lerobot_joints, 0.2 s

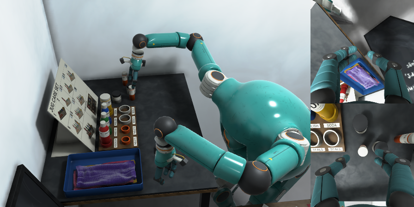R joints 134 139 -91 108 -82 90 -71, 345 -593 115, 20 -7 -98, -36 -93 -1, 60, tips 0 -39 146, 12 38 147, -12 38 147. L joints 139 55 -80 91 -69 96 96, 523 77 164, 1 0 -100, 88 48 0, 24, tips 0 21 145, 12 -20 146, -12 -21 146. Torso joints 305. Base. Camera 900 772 1110, -35 -71 -61, -89 46 -3
{"right_j1.pos": 133.7, "right_j2.pos": 139.1, "right_j3.pos": -91.2, "right_j4.pos": 108.4, "right_j5.pos": -82.0, "right_j6.pos": 89.9, "right_j7.pos": -71.2, "right_grip.pos": 47, "right_thumb_x.pos": 0.0, "right_thumb_y.pos": -38.8, "right_thumb_z.pos": 145.7, "right_index_x.pos": 11.5, "right_index_y.pos": 37.9, "right_index_z.pos": 146.8, "right_middle_x.pos": -11.5, "right_middle_y.pos": 38.3, "right_middle_z.pos": 147.2, "left_j1.pos": 139.5, "left_j2.pos": 55.4, "left_j3.pos": -80.3, "left_j4.pos": 91.1, "left_j5.pos": -68.9, "left_j6.pos": 96.4, "left_j7.pos": 95.9, "left_grip.pos": 19, "left_thumb_x.pos": 0.0, "left_thumb_y.pos": 21.2, "left_thumb_z.pos": 145.3, "left_index_x.pos": 11.5, "left_index_y.pos": -20.1, "left_index_z.pos": 146.3, "left_middle_x.pos": -11.5, "left_middle_y.pos": -20.5, "left_middle_z.pos": 146.2, "t1.pos": 304.8, "forward.pos": 0.0, "left.pos": 0.0, "turn_left.pos": 0.0}

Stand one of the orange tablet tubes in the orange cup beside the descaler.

{"right_j1.pos": 133.6, "right_j2.pos": 139.1, "right_j3.pos": -91.3, "right_j4.pos": 108.4, "right_j5.pos": -82.1, "right_j6.pos": 89.7, "right_j7.pos": -71.2, "right_grip.pos": 46, "right_thumb_x.pos": 0.0, "right_thumb_y.pos": -36.4, "right_thumb_z.pos": 145.7, "right_index_x.pos": 11.5, "right_index_y.pos": 35.6, "right_index_z.pos": 146.8, "right_middle_x.pos": -11.5, "right_middle_y.pos": 35.8, "right_middle_z.pos": 147.2, "left_j1.pos": 139.5, "left_j2.pos": 55.4, "left_j3.pos": -80.3, "left_j4.pos": 91.1, "left_j5.pos": -68.9, "left_j6.pos": 96.5, "left_j7.pos": 95.9, "left_grip.pos": 20, "left_thumb_x.pos": 0.0, "left_thumb_y.pos": 21.8, "left_thumb_z.pos": 145.6, "left_index_x.pos": 11.5, "left_index_y.pos": -20.2, "left_index_z.pos": 146.3, "left_middle_x.pos": -11.5, "left_middle_y.pos": -21.4, "left_middle_z.pos": 146.9, "t1.pos": 304.7, "forward.pos": -0.1, "left.pos": 0.0, "turn_left.pos": 0.0}
